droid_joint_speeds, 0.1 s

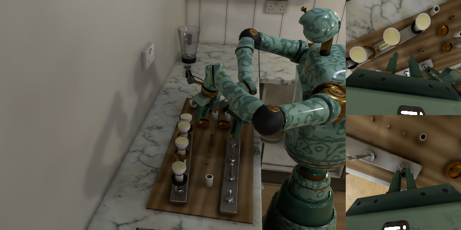R joints 116 -8 -114 98 116 -69 86, 376 109 999, 14 10 -98, 57 -82 0, 15. L joints 107 49 -89 105 123 -97 52, 513 202 1123, 25 -17 -96, -56 -83 0, 30. Torso joints 358. Base. Camera 373 1375 1821, 18 -84 -51, -98 -20 -1

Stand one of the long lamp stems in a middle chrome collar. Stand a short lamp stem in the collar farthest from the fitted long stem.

[-0.06, -0.02, -0.05, -0.01, -0.08, 0.04, 0.02, 1.00, 0.00, 0.00, 0.00, 0.00, 0.00, 0.00, 0.00, 0.73, 0.000, 0.000, 0.000, 0.00]
